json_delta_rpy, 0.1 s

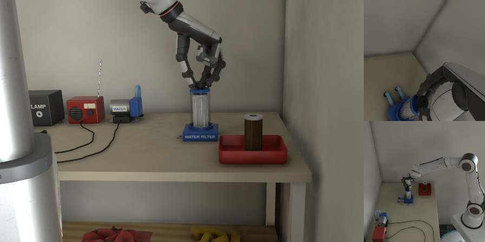R 403 -512 969, 0 0 -100, 7 -100 0, 24, tips 13 44 175, 35 86 178, 8 92 178, -14 61 80, -31 60 72. Camera -600 -132 1131, 92 -30 -25, -32 -95 -4

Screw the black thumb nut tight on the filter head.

{"arm": {"position": {"x": -0.3, "y": 0.1, "z": 0.6}, "grip": 0.19, "thumb": {"thumb_x": 0.1, "thumb_y": -1.0, "thumb_z": -0.3}, "index": {"index_x": -0.1, "index_y": 1.2, "index_z": -0.2}, "middle": {"middle_x": 0.0, "middle_y": 1.0, "middle_z": -0.2}}}
